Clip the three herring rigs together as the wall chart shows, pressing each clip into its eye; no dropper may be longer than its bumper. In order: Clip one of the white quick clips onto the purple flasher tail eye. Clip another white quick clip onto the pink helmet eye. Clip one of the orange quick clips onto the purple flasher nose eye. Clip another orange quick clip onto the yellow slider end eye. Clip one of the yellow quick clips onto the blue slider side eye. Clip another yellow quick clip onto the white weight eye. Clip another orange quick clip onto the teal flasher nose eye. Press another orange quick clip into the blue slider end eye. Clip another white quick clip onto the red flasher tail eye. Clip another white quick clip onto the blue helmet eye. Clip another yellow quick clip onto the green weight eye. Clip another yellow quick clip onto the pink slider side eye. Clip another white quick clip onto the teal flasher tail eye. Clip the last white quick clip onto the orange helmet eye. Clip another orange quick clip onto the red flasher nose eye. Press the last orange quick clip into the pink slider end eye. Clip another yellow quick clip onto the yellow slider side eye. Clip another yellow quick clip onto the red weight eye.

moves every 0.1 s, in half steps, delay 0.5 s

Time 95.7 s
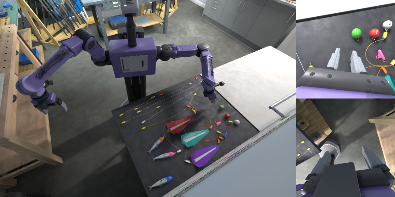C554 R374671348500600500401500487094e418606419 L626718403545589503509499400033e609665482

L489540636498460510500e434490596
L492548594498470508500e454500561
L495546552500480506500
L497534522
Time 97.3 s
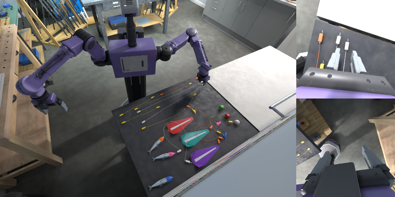C554 R374671348500600500401500487094e418606419 L623727452528594519555500417033e592656522

L502510502500500500477
hold
hold
hold
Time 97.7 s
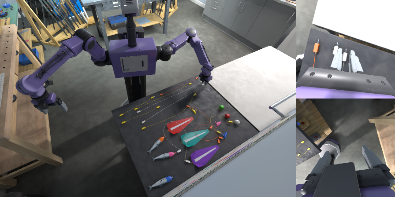C554 R374671349500600500401500487094e418606419 L631733457528594520557500418022e591658523

L500498500
L500482500
L498460498
L490422494500504500500e488478508
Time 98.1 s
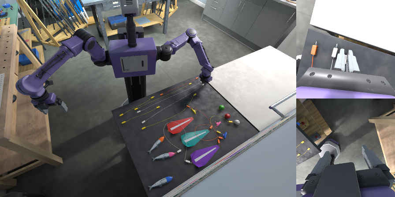C554 R374671349500600500401500487094e418606419 L632735457528594520557500418011e591658523

L476390485500508500500e484466510
L451372469500512500500
L423374450500514500500
L396394431502514500500
L378418419502516502500
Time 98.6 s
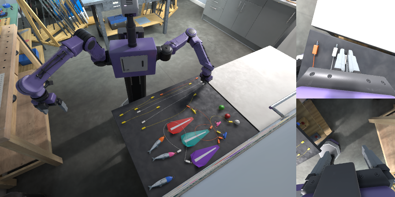C554 R374671349500600500401500487094e418606419 L632731457528594519557500418011e591658524

L366444411502516502500e554494427
L360462406500516502500e564504406
L356478404500514502500e573516380
L354488404500514502500e576532356
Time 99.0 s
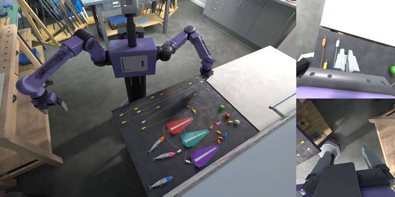C554 R374671349500600500401500487094e418606419 L624712452530594517552499414011e589653525

L352496404500514502500e571558322
L358500406500514502500e559586305
L384502423500512502500e536586331
L417502444e517564372
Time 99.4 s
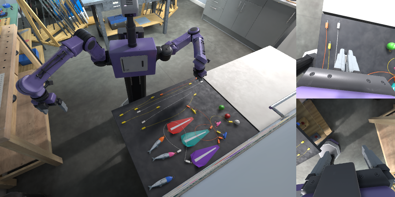C554 R374671349500600500401500487094e418606419 L604703438531594515544500410011e596652515

Re500496498 L443502463498506504500e504528418
Re500500498 L459500473498504502500e499504442
L465498475498504500500e497496452
L469498475e495492454
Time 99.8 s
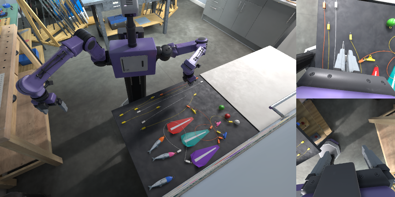C554 R374672349500600500401500487094e418606419 L582702424533593513537500407011e607658491

L471498475500504500500
L471498477
L467498473500504500500
L445500449500506500500e482482418
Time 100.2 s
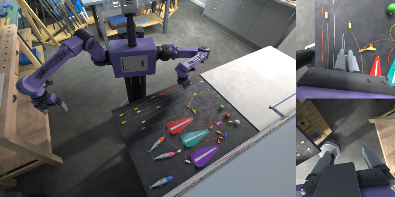C554 R374671349500600500401500487094e418606419 L573702417532594512534500406011e610666474

L420500418500510500500e465472377
L401500385500514500500e448458353
L395500367500516500500e428448348
L404500356498516502500e416450360
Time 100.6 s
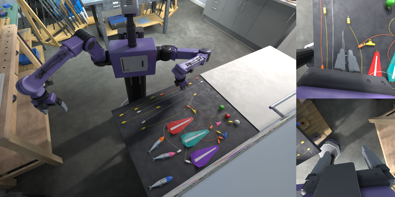C554 R374672348500600500401500487094e418607419 L568702414532594511533500406011e609665467

L414500348496516502500
L426500342496516502500
L434506338496516502500
L440520336498516502500
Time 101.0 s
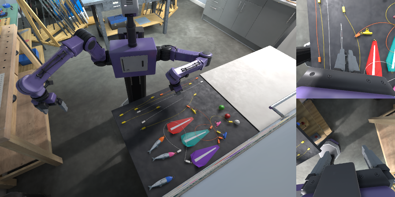C554 R374671349500600500401500487094e418606419 L557702401533594510528501404011e605661450

L444538341498516502500
L452570357498516500500
L459600377496516500500
L472622411496516500500
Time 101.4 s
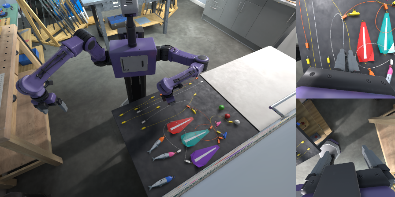C554 R374671349500600500401500487094e418606419 L544702378534594508520501402011e591654429

L481628444496514502500
L491610472498510502500
L496584490
L498550498
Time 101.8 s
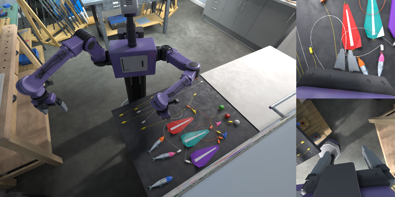C554 R374672348500600500401500487094e418606419 L535708354534594505512501401011e574656415

L500526500
hold
hold
hold
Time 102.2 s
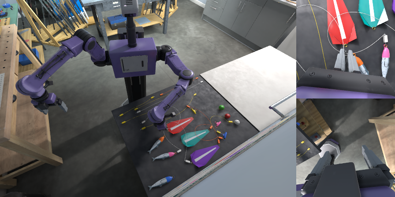C554 R374672348500600500401500487094e418606419 L532726344535594502506500400011e565667409

hold
hold
hold
hold
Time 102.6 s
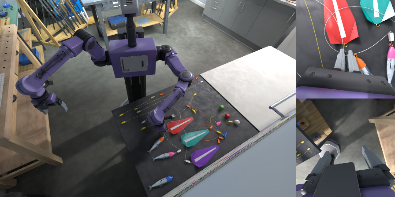C554 R374672348500600500401500487094e418606419 L532731344534594502505500400011e565670409

L506502502
L512504502
L518508504
L520510505
L514516504
L510520502
L506524500
L506526498
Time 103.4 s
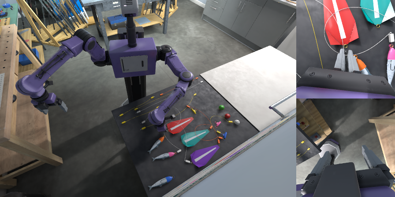C554 R374672348500600500401500487094e418606419 L533731344534594502505500400011e566670409

L506530498
L508536498
L510544498
L512550496
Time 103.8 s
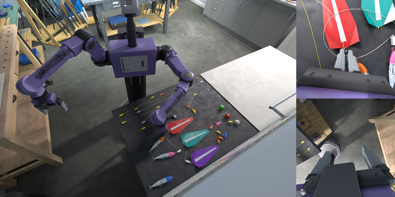C554 R374671349500600500401500487094e418606419 L535734345534594502505500400011e567672410

hold
hold
hold
hold
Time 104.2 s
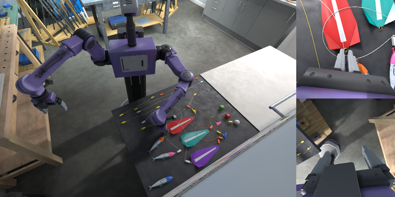C554 R373671349500600499401500487094e418606419 L535735345534594501505499400011e567673410

hold
L510540496
hold
L508528498
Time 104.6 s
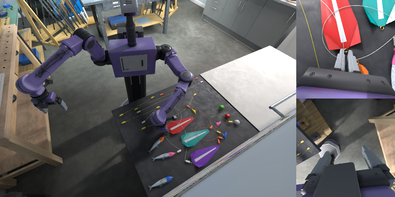C554 R373671350500600499401500487094e418606419 L536736345533594501505499400011e567673410

L504502500
L502486500
L500484500
L500486500500500498510
L496488502500500498507
hold
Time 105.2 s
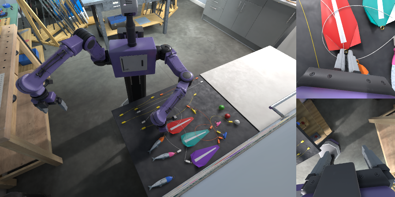C554 R373671350500600499401500487094e418606419 L536736345533594501505499400011e567674410

L500500500
L502490500500508500500
L502464502500526500500
L504438508500552500516
